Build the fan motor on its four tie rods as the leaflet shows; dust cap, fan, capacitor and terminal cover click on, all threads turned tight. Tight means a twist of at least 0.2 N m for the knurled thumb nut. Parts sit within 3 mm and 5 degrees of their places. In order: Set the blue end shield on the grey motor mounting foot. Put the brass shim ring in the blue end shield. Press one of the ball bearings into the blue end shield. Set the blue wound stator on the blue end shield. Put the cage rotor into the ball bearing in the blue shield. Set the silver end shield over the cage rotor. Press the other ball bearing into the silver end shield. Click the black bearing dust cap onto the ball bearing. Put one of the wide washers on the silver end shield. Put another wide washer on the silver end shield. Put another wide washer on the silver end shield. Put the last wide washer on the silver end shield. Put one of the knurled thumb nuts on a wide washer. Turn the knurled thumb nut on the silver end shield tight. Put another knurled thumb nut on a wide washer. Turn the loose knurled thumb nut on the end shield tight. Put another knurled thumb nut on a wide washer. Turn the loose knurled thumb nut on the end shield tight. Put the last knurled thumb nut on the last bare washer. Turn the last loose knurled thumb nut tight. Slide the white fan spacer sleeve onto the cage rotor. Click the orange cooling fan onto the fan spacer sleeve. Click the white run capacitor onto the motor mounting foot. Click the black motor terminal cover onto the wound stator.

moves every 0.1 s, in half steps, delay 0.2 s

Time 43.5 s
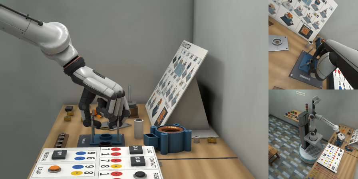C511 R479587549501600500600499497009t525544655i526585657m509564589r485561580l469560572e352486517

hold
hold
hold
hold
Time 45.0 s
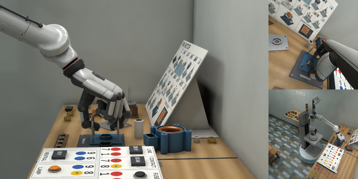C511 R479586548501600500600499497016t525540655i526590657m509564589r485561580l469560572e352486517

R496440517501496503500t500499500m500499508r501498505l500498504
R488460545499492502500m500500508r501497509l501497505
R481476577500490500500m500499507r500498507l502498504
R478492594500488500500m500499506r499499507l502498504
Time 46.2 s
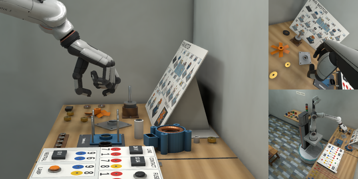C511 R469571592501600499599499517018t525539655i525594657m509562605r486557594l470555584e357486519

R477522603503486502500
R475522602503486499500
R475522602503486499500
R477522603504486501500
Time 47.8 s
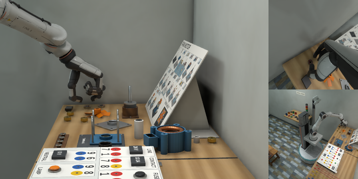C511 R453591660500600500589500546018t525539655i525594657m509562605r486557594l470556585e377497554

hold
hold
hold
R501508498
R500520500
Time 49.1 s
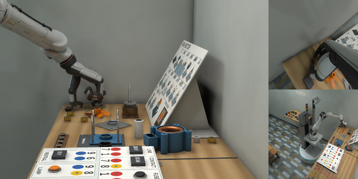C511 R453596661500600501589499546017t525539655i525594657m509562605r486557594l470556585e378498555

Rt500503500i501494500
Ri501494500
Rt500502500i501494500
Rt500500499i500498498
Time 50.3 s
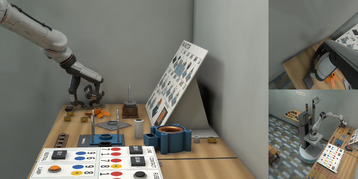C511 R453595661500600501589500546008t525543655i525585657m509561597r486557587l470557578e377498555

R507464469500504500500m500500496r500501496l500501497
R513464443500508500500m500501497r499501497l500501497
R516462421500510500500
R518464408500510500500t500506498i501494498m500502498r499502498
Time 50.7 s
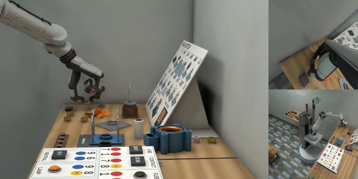C511 R455589656500600501590499544008t525543655i525585657m509561592r486559582l469559574e376496552

R521466400500512500500t500507497i501493497l500500499
R522468398499514502500t500508496i501492496r500502499
R521470396497514501500t501509496i502491496
R520472397497512501500t501510496i502490495m500501500
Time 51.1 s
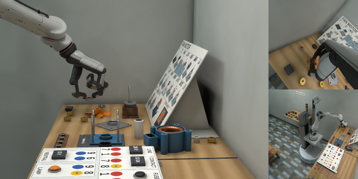C511 R459582636501600502593499536009t525543655i525585657m509563589r485560580l469559572e371491540

R520472397497512501500t501511496i502489495
R523472397497512501500t501513495i502488494
R523472397497514501500
R521474396497514501500
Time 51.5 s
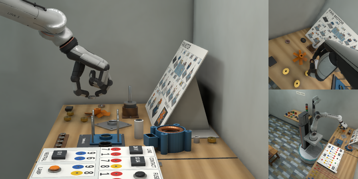C511 R464576614500600502596499528010t525544655i525585657m509564589r486561580l469559572e365487528

R521474396498512499500
R523476394498512499500
R521480396497512501500
R521482396497514501500
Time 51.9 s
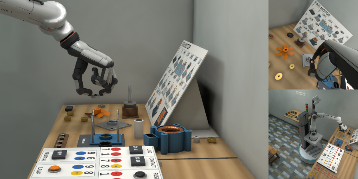C511 R469571592501600502598499518010t525544655i525585657m509564589r486561580l469559572e357486519

R523486394497514501500
R523492394497514501500
R524502392497512501500
R522514398498512499500
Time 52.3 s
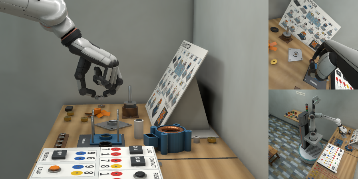C511 R474568570500600502600499509010t525544655i525585657m509564589r486561580l469559572e351487515

R517532419498512499500
R512550440497510501500
R507550469496506499500
R504540488497504498500
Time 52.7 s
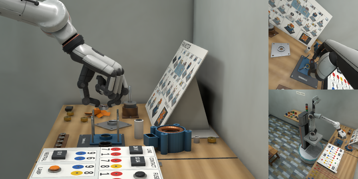C511 R478572551500600502600500500010t525544655i525585657m509564589r486561580l469559572e348487515

R500518500
R498506499t500511496i502489495
Rt500509497i502490496
Rt500506498i501493497m500500499r500501499
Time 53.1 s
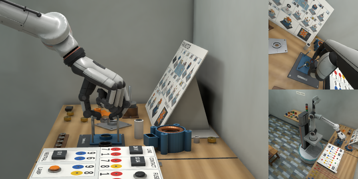C511 R479579548501600501600499498010t525544655i525585657m509564589r486561580l469559572e350487516

hold
Ri501494497
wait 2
R503510499501500498500
R503524499501500496500
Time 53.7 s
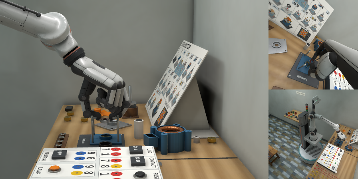C511 R479579548501600500600499498010t524544655i525585658m509564588r486562579l469559572e350487516

R501538498500502490500
R498542499499500484500
R496534499499500487500t500507497i501493497m500500501
R496522499t500508497i501492496
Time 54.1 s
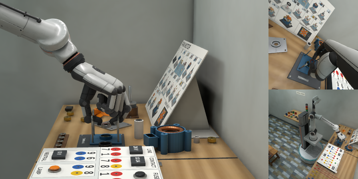C511 R480583548503600501600497497010t524544655i525585658m509564588r486562579l469559572e350487516

R498510499
R497504498501500498500t500506498i501494497
hold
R497500498500500500500t501507497i502493496
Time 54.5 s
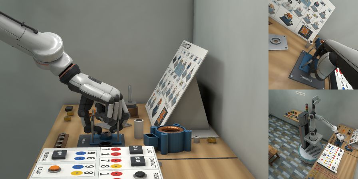C511 R480589548510599500599490497010t524544655i525585658m509564589r486562579l469559572e350487516

R498500499501500506500t501506497i501494497
R501500498500500510500t501507497i501493497
R504502498500500514500t500508497i501492497
R504506498500500514500t501509496i502491496
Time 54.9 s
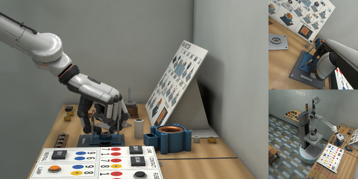C511 R479590548509600501600491497010t524544655i525585657m509564589r486562579l469559572e350487516

R503508499502500508500t501511496i502490496
R500510500t501512495i502490496
R500510500501500503500t501514494i502489495
hold
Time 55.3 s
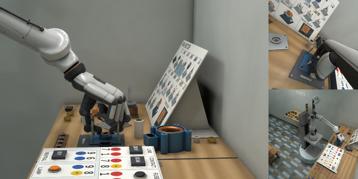C511 R479590548502600501600498497010t524543655i526584657m509564589r486562579l469559572e354486517

Rt501513494
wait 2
R500508500t501507498i501494498
R498506499t500501500i500500501
R498504499500500500500t500499500i500501500
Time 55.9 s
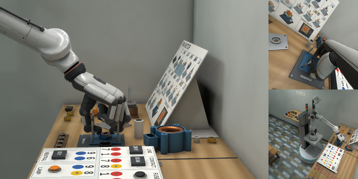C511 R479590548501600501600499497010t524543655i526584656m509564589r486562579l469559572e354486517

R498502499t500498500i500502500
R500498500t500497500i500503500
R500496500t500499500
R497490501t500501500
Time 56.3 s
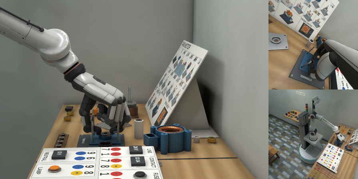C511 R479590548502600500600498497012t524541655i526585657m509564589r486562579l469559572e354486517

R496486499501498503500
R496490499
hold
hold
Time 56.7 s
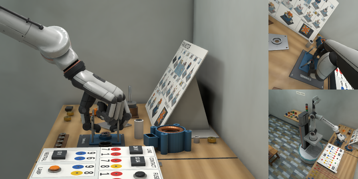C511 R479588548501600501600499497013t524541655i526587657m509564589r486562579l469559572e353486517

Rt500505499i500497500m500497516r500495515l501496513
Rt500507499i500495500
Rl501498509
R501498498t500504500
Rm500501501
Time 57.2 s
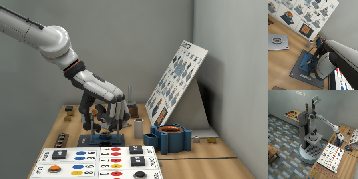C511 R478589548500600501600500497008t524544655i526585657m509561599r486557587l469556580e353486517

Rt500498500
R500500500t500502498i500496498m500501499r500501499l500500499
R500512500t501507497i501492496m500500496r500500496l501501496
R500526500t501510496i502490495m500500495r500500496
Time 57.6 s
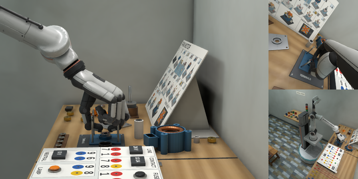C511 R479588548501600501600500497003t524548654i526582657m509562605r486556593l470555584e353486517

R498532499t500500502i500504502m500500503r500500502l500500502
R496530499t499496503i498508505m499500504l500500503
R496526499t499494504i498509505m499501505r499500504
Rt499493504i498509505m500501503r499501503l500500501
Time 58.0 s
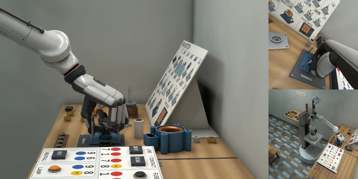C511 R479592548501600501600499497000t525556651i527576653m509561604r486557592l470556583e354486517

R496522499498500503500t499492505i497510506
Rt499491506i497511507
Rt499490506i497511507
Rt499490507i497511508m499500500
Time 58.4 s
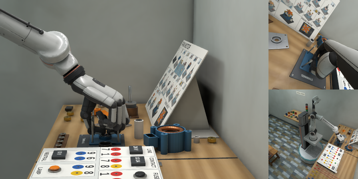C511 R479592548502600502600498497000t525555651i527578653m509562607r486557595l469556585e354486517

Rt499490507i497512508
Rt499490507i497512508m499500499r500500499
R496520499t499489507i497512508
R496508499i498513508m500500499
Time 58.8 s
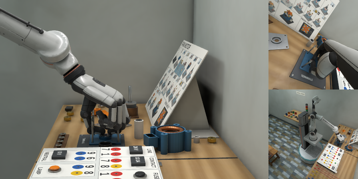C511 R479591548502600502600498497000t524554653i526580654m508562607r486557595l469556585e354486517

R497490498t500490506r500500499
R497466498t500492504i498511506m499499499
R498442499i500499500
R500428500t501505496i502492495m500500499
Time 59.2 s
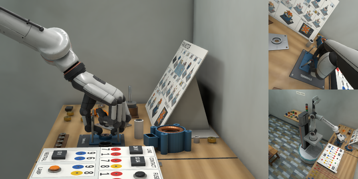C511 R479590548501600502600499497008t524546658i525590661m508562606r486557595l469556585e353487517

R497436501t501508495i502491494
R498452499i501493496
R498470499m500500501
R498486499i499499500m501500501
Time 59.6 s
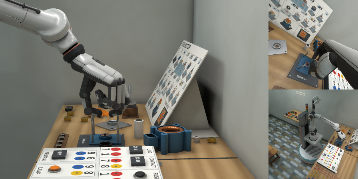C511 R479576548501600501600499497003t525549655i526584657m508562605r486557594l469556585e349487516

hold
hold
hold
Ri500500501
Rt500493508i499510510m499500509
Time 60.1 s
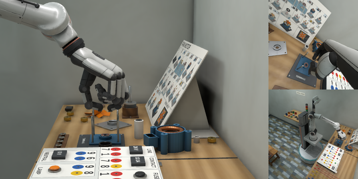C511 R478573548500600501600500497000t525551655i525583657m509562605r486557594l469556585e348487516

Rt499473520i499530520m498510537
Rt498453521i503550518m498546563
Rt500448511i505549507m499576556
Rt498463500i506527500m502566528
Ri506511498m502536505
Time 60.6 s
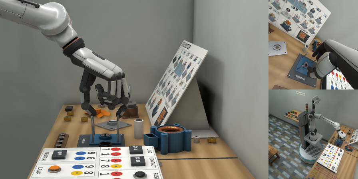C511 R478573548500600501600500497034t524531671i524607675m507566634r486557594l469556585e348487516

Rt498494498i504504499m502517500
Rm500509500
hold
hold
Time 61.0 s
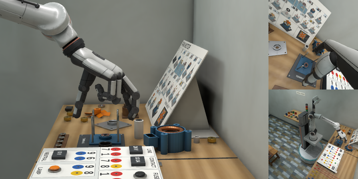C511 R478573548500600501600500497136t522485675i533647677m509644678r486557594l469556585e348487516

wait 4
R512486496500510500500t500507501i500498500m500498500
R523474494500520500500t500513501i500493501m500492500
R537472492500528500500t500516501i500489500m500487500
R548478487500534500500t500513500i501494498m500488500
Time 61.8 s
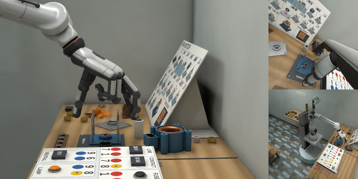C511 R479572548500600501600500494136t522487676i533647678m509648678r486557594l469556585e349487516

R555482487498536499500t500512500i501496498m500488500
R557482488498536499500i500494499m500488500
R555484487498534499500i500489500m500495500
R556486486498534499500i500495500m500495500
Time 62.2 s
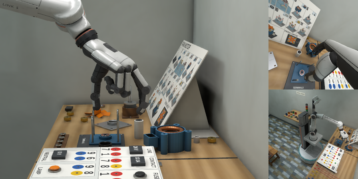C511 R489567546500600501596500471107t522506676i534634678m509633678r486557594l469556585e359486519

R558488487500534500500m500499500
R557490488500534500500t500506500i500498500m500497500r500500499l501500499
R556492486498536499500t499500500l501500500
R556496486498536499500t500504500m500497500
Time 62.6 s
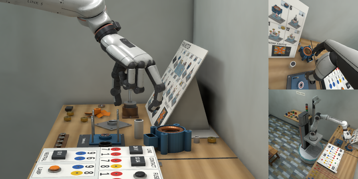C511 R502564543500600501585501447095t522510676i534627678m509625678r486557594l469556585e373488523

R558504487498534499500t500497500i500498500m500499500
R555514487498534499500i500499500
R550524488498534499500m500501500
R541534490498534499500
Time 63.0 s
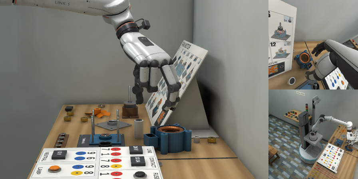C511 R513563541500600501570501428089t521513676i534624678m509622678r486557593l470556584e390494529

R529546493498534499500
R515550496500532500500
R507544497500524500500
R502532497500514500500
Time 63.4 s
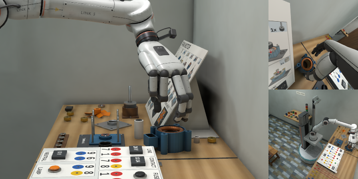C511 R524571539501600500546500411092t521510676i534623678m509623678r486557593l470556584e405503533

R498514499
hold
hold
hold
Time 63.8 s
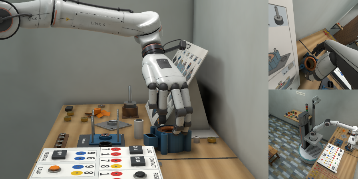C511 R525578539500600500535500406092t521510676i534623678m509623678r486557593l470556584e410508535

hold
R497510498
R497520498
R497524498
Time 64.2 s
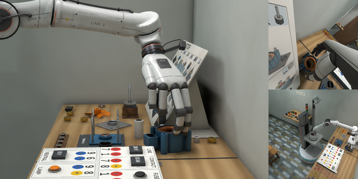C511 R525579539500600500535500406092t521510676i534623678m509623678r486557593l470556584e410507535

R497518498499500497500
R497510498
hold
hold
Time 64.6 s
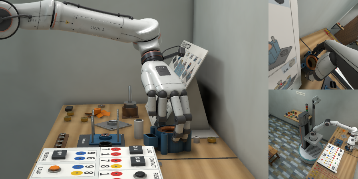C511 R525583538501600500535500406092t521510676i534623678m509623678r486557593l470556584e410507535

Rt500503500i500497500m500497500
Rt500506500i500494500m500495500
Rm500495500
Rt500505500i500495500m500495500
Rt500504500i500495500m500495500
Rt500499500i500495500m500495500
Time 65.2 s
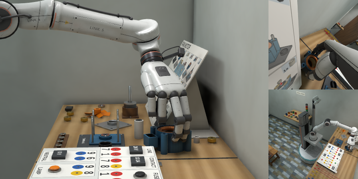C511 R525584538501600500535500406083t522515676i534618678m509619678r486557593l470556584e410507535

Rt500501500i500499500m501500500
Rt500515499i499494500m500495499r500500498l500500498
Rt502530497i499488499m500488498r500500496l500500496
Rt502539493i499482498m499482496r500500496
R499496497i499481498r500500496l501501496
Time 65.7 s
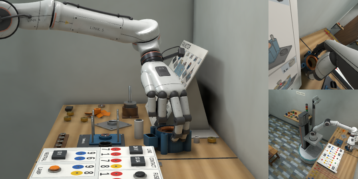C511 R525584538501600500535500406077t521516676i534615678m509615678r486557593l470556584e410507535

R499480497t503539492i498479497m500480495r500500496l501501497
R497460498500502500500r500501496l501501497
R490428500500506500500r500501496l500501497
R478404504500510500500
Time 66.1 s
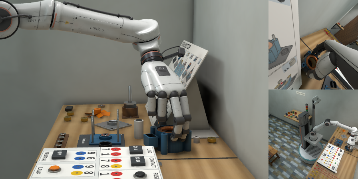C511 R524583539501600500535500406075t521518677i534614678m509614678r486557587l470557579e410507535

R455392508500512500500r499501496l500501497
R435400513500514500500
R420416517500514500500t502539492r500501497l500501497
R411436519500514500500
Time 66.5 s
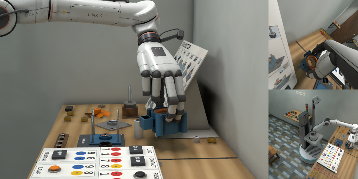C511 R521570539501600500530500404074t522518677i534614678m509614678r486558584l470558576e407505535

R404446519499514502500r500502498
R399454520501514503500
R399466523501514503500
R403478520501514503500
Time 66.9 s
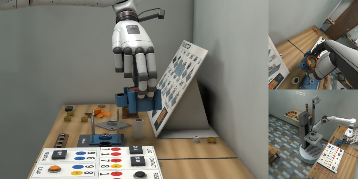C511 R504555543502600500519500402074t522518677i534614678m509614678r486559580l469559572e394497534

R420500517499512504500
R443518509499510504500
R469530503
R488524499501502503500
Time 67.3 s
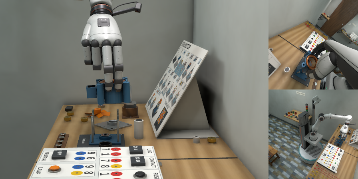C511 R484551548503600501509500400074t522518677i534614678m509614678r486560579l469559572e382492532

R497512498
hold
hold
hold
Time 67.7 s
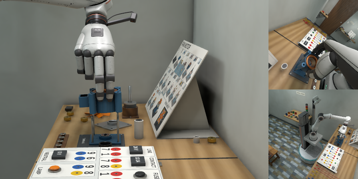C511 R478558549501600500506500400074t522518677i534614678m509614678r486560579l469559572e380491531

hold
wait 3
R496490499
hold
hold
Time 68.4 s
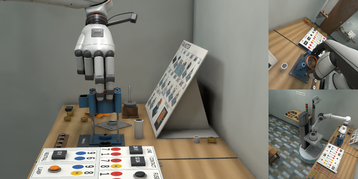C511 R478558549501600500505500400074t522518677i534614678m509614678r486560579l469559572e380491531

hold
R499500497499502504500
R498506499498502506500
R498510499
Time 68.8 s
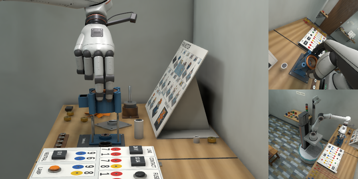C511 R478558549501600500505500400074t522518677i534614678m509614678r486560579l469559572e380491531

R497504498
R497498498
hold
hold
